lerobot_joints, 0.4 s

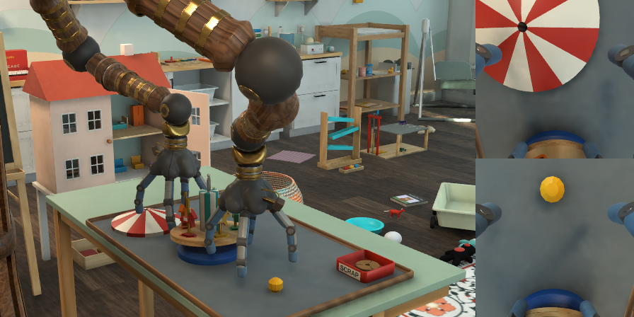R joints 50 63 -127 107 50 -69 -71, 486 -175 67, -1 -2 -100, -82 57 0, 172, tips 0 -100 179, 99 0 179, -21 92 179, -92 17 179. L joints 60 52 -127 113 40 -81 -55, 428 161 68, -3 4 -100, 58 82 1, 174, tips 0 100 179, 100 0 179, -18 -94 179, -93 -16 179. Torso joints 524. Camera -140 -1477 679, 40 88 -26, 91 -42 -1
{"right_j1.pos": 50.1, "right_j2.pos": 62.8, "right_j3.pos": -127.2, "right_j4.pos": 106.5, "right_j5.pos": 50.2, "right_j6.pos": -68.6, "right_j7.pos": -71.2, "right_grip.pos": 88, "right_thumb_x.pos": 0.0, "right_thumb_y.pos": -99.9, "right_thumb_z.pos": 179.0, "right_index_x.pos": 99.5, "right_index_y.pos": 0.0, "right_index_z.pos": 179.0, "right_middle_x.pos": -20.9, "right_middle_y.pos": 91.9, "right_middle_z.pos": 179.0, "right_ring_x.pos": -91.7, "right_ring_y.pos": 17.5, "right_ring_z.pos": 179.4, "left_j1.pos": 60.5, "left_j2.pos": 52.0, "left_j3.pos": -127.0, "left_j4.pos": 112.6, "left_j5.pos": 40.5, "left_j6.pos": -80.6, "left_j7.pos": -54.7, "left_grip.pos": 89, "left_thumb_x.pos": 0.0, "left_thumb_y.pos": 99.7, "left_thumb_z.pos": 178.8, "left_index_x.pos": 99.7, "left_index_y.pos": 0.2, "left_index_z.pos": 178.7, "left_middle_x.pos": -18.2, "left_middle_y.pos": -93.5, "left_middle_z.pos": 178.9, "left_ring_x.pos": -93.4, "left_ring_y.pos": -16.5, "left_ring_z.pos": 179.2, "t1.pos": 523.6}

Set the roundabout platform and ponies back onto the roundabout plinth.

{"right_j1.pos": 50.3, "right_j2.pos": 62.7, "right_j3.pos": -127.1, "right_j4.pos": 106.7, "right_j5.pos": 50.4, "right_j6.pos": -68.5, "right_j7.pos": -71.1, "right_grip.pos": 92, "right_thumb_x.pos": 0.0, "right_thumb_y.pos": -100.0, "right_thumb_z.pos": 179.0, "right_index_x.pos": 99.8, "right_index_y.pos": 0.0, "right_index_z.pos": 178.9, "right_middle_x.pos": -7.7, "right_middle_y.pos": 100.1, "right_middle_z.pos": 178.4, "right_ring_x.pos": -99.7, "right_ring_y.pos": 3.6, "right_ring_z.pos": 178.8, "left_j1.pos": 60.6, "left_j2.pos": 52.1, "left_j3.pos": -127.1, "left_j4.pos": 112.7, "left_j5.pos": 40.5, "left_j6.pos": -80.4, "left_j7.pos": -54.8, "left_grip.pos": 92, "left_thumb_x.pos": 0.0, "left_thumb_y.pos": 99.8, "left_thumb_z.pos": 178.7, "left_index_x.pos": 99.3, "left_index_y.pos": 0.2, "left_index_z.pos": 179.1, "left_middle_x.pos": -4.6, "left_middle_y.pos": -99.4, "left_middle_z.pos": 179.0, "left_ring_x.pos": -99.8, "left_ring_y.pos": -3.3, "left_ring_z.pos": 179.1, "t1.pos": 523.7}
